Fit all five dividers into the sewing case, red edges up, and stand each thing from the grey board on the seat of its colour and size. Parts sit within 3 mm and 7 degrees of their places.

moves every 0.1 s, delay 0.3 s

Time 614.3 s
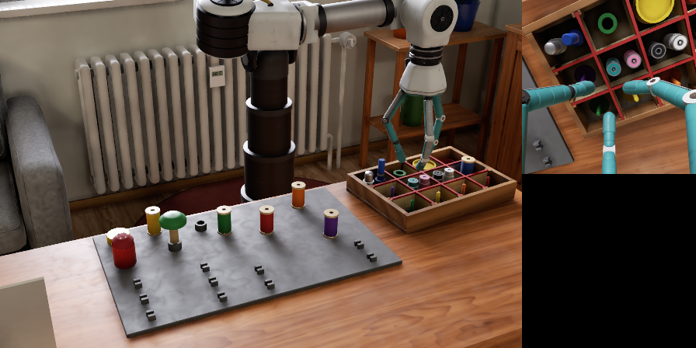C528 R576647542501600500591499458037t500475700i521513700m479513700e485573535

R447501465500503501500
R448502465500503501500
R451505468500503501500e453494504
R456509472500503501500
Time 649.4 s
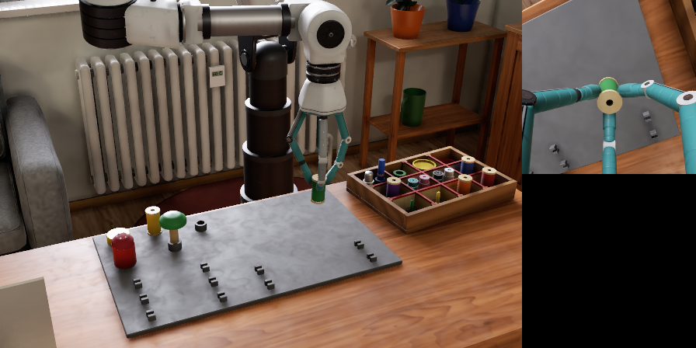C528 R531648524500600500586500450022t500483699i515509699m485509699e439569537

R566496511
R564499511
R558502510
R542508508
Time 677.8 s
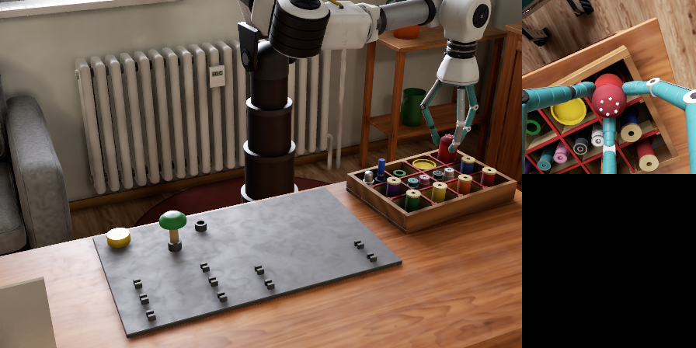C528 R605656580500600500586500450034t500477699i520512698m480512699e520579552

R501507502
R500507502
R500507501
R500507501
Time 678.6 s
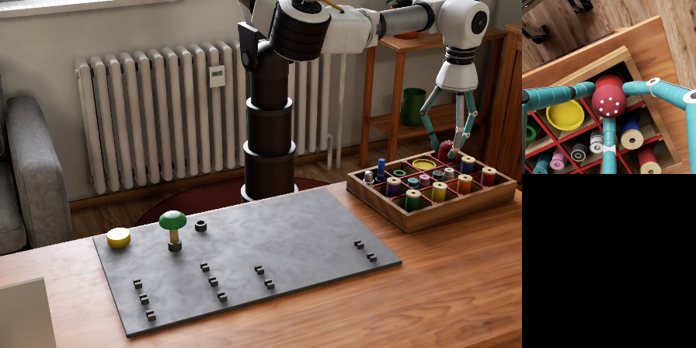C528 R605659580500600498586499450034t500477698i520512698m480512699e520581553

Re493498494
hold
R500500501
hold
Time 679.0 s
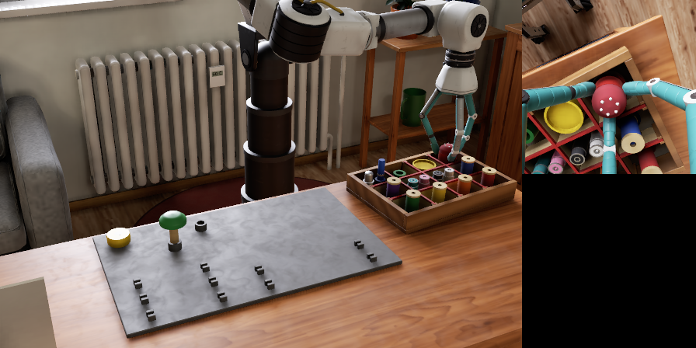C528 R606661580500600498586499450034t500477698i520512698m480512699e520582553

hold
Rt500510497i485491495m516490494
Rt500503500i495497499m505497499
Rt500499500i500501500m499500500
Rt500499500i501501500m499501500
Rt500499500i501501500m499501500
Rt500498500i502501500m499501500
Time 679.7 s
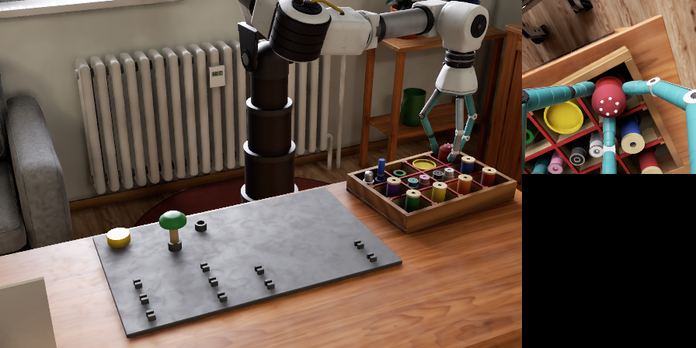C528 R606661580500600498586499450036t500476699i521512699m479512699e520582553

Rt500498500m498501500
Rm499501500
Rt500498500i502500500m498501500
hold
Ri502501500
Rm499500500
Rt500499500
Rt500498501
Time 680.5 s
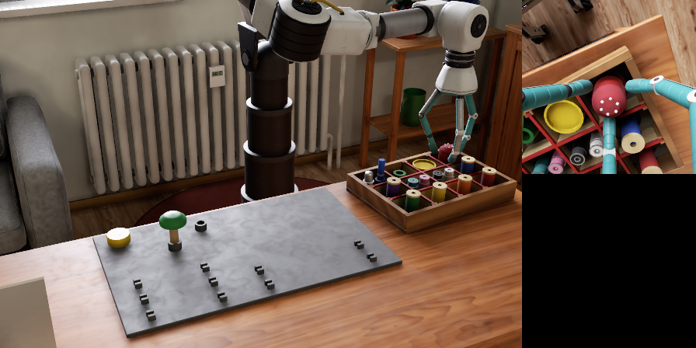C528 R605661580500600498586499450045t500472699i525514699m475515699e520582553

R500499502t500495501i502501500m497502500
R500492502t500493501i503502500
R500482502
R499471501t500497500
R494464498t500501499m499500500e487481485
R479466493e474481477
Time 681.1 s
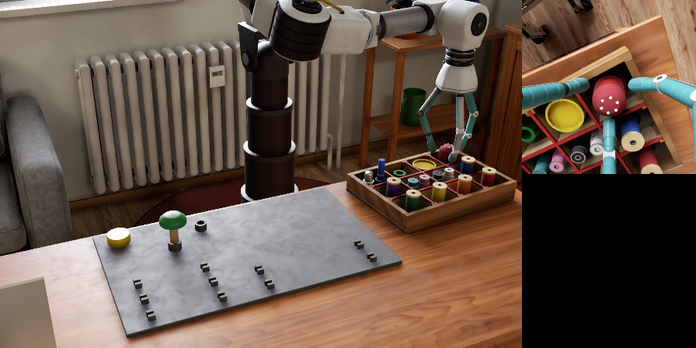C528 R605659580500600498586499450053t500466700i528516699m472517699e520581553

R463471485t500501500
R448482480
R442491476
R439498476501500501500
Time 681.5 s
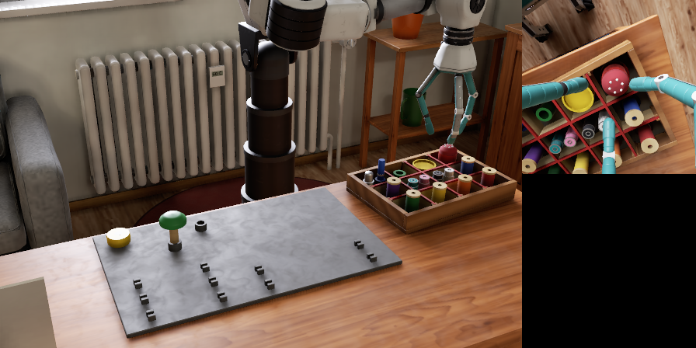C528 R601648579501600498586498450054t500466699i529517699m471517699e518575549

R439501476
R439501476
R439501476e426496484
R439501476e425494488
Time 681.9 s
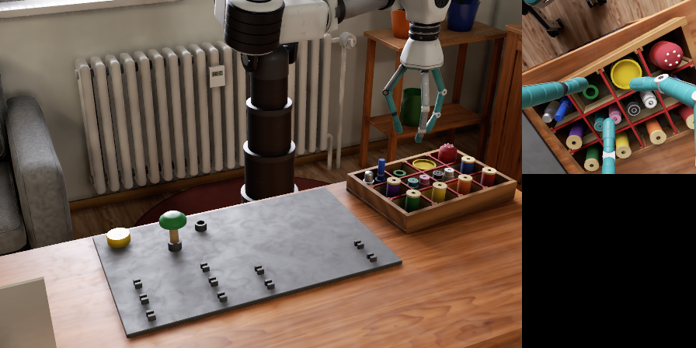C528 R583644571501600498586498450054t500466699i529517699m471517699e499573539

R439501476e424493493
R439501476
R440501476
R440501476
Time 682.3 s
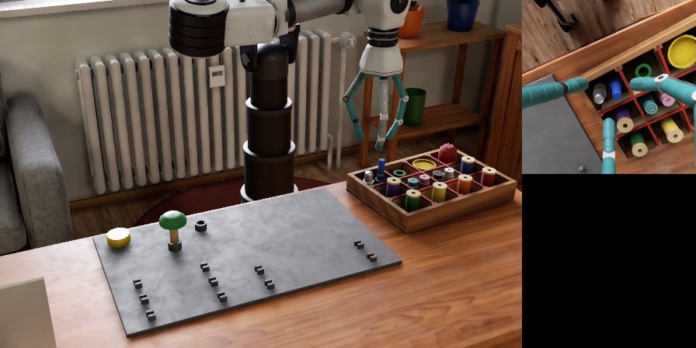C528 R561644562501600498586498450054t500466699i529517699m471517699e476573534

R440501476
R439500475
R439501476
R439501476e427486527
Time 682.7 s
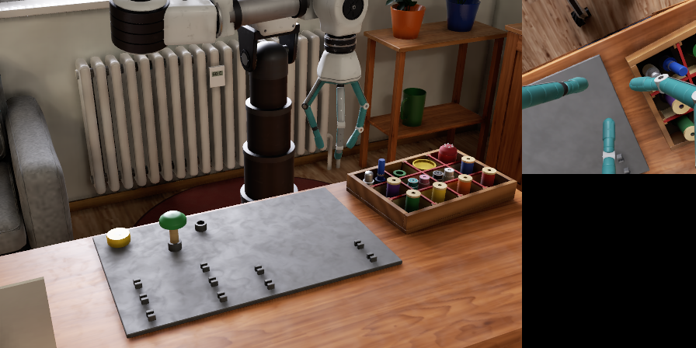C528 R539644553501600499586498450054t500466699i529517699m471517699e451571534

R439501476e433482530
R439500475500500501500e435483534
R440500476e439485537
R440501476
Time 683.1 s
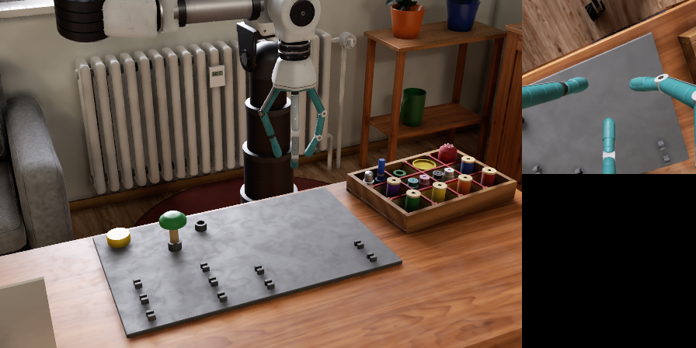C528 R517645544501600499586499450054t500466699i529517699m471517699e427567541

R439501476
R439501476
R439500476500500501500
R440501476
